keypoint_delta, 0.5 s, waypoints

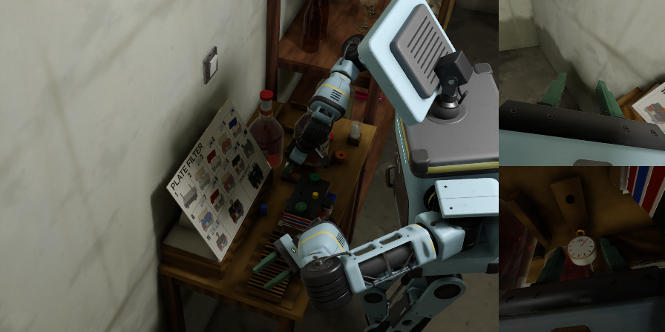R 135 1481 1485, -37 92 16, -38 1 -92, 60. L 36 1354 936, -82 38 -43, -47 0 88, 50. Base. Camera 1544, 0 71 71, 100 0 0

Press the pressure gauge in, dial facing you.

R500503500486500463516499537 L500500500 B500500500
